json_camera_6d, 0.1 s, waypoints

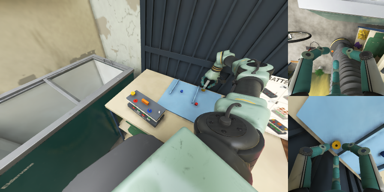R 496 -78 775, 0 68 74, -98 -16 15, 37, tips 0 -27 146, 23 13 146, -23 13 146. L -485 213 248, 0 69 73, -5 -73 69, 39, tips 0 28 147, 24 -14 147, -24 -14 147. Base. Head -37 47. Camera 1391, 0 -68 -73
{"right": {"position": [0.496, -0.078, 0.775], "rotation": [-0.220, 0.718, -0.661, -0.976, -0.162, 0.149], "gripper": 0.037, "thumb": [0.000, -0.027, 0.146], "index": [0.023, 0.013, 0.146], "middle": [-0.023, 0.013, 0.146]}, "left": {"position": [-0.485, 0.213, 0.248], "rotation": [-0.999, 0.036, -0.034, -0.049, -0.726, 0.685], "gripper": 0.039, "thumb": [0.000, 0.028, 0.147], "index": [0.024, -0.014, 0.147], "middle": [-0.024, -0.014, 0.147]}, "base": [0.000, 0.000, 0.000], "head": [-0.649, 0.819]}

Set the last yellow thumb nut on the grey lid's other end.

{"right": {"position": [0.496, -0.078, 0.775], "rotation": [-0.220, 0.715, -0.664, -0.975, -0.158, 0.154], "gripper": 0.036, "thumb": [0.000, -0.026, 0.146], "index": [0.022, 0.013, 0.147], "middle": [-0.023, 0.013, 0.146]}, "left": {"position": [-0.485, 0.213, 0.248], "rotation": [-0.999, 0.036, -0.034, -0.049, -0.727, 0.685], "gripper": 0.039, "thumb": [0.000, 0.027, 0.147], "index": [0.023, -0.014, 0.146], "middle": [-0.024, -0.014, 0.147]}, "base": [0.000, 0.000, 0.000], "head": [-0.647, 0.818]}
